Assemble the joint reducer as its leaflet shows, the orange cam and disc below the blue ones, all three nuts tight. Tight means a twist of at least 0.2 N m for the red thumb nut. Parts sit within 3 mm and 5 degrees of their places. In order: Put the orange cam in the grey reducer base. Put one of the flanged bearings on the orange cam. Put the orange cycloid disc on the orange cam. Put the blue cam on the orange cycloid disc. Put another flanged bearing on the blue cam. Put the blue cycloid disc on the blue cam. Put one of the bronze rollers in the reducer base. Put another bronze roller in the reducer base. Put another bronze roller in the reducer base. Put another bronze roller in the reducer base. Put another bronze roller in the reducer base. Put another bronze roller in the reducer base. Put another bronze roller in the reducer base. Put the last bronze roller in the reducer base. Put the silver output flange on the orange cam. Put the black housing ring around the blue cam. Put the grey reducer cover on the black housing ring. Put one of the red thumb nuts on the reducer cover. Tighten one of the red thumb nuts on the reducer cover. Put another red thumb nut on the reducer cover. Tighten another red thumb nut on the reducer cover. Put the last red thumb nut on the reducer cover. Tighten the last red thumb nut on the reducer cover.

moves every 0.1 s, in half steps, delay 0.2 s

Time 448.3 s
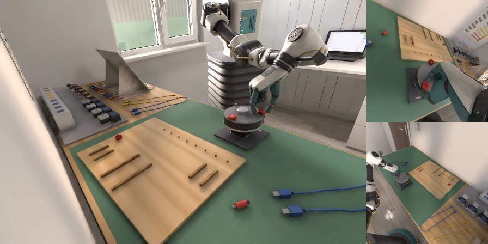C529 R561573392501600500406501467018t514524624i515569626m507545563r490543556l478542551e572546475

R501498504500394500500m500498507r500499504l500499504
R500496502500392502500m500500506r500498506l501498504
R500496502498392502500m500501504r500498505l500499504
R502496502498392500500m500500502r500499504l501499504
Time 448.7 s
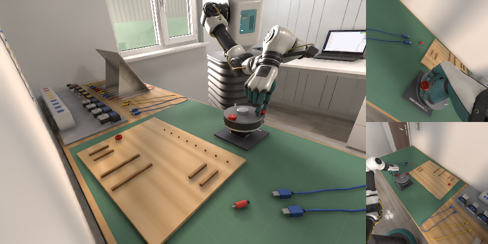C529 R560573392500600501445501416018t514524624i515570626m507543570r490542561l478540555e569559484

R502496502500392500500m499500502
R502496500500390500500r500500502
R502496502500390498500
R502496502500392498500l500500501
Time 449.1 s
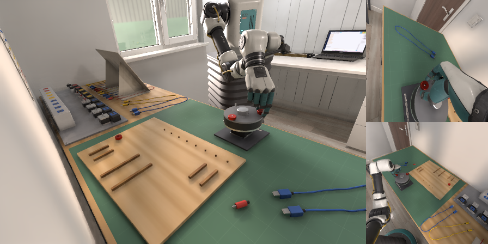C529 R560573392499600500528500404018t514524624i515570626m506543573r490541565l479539559e556563484

R502496502500392498500
R502496502502392498500
R501494504502392498500
R501494504502394498500
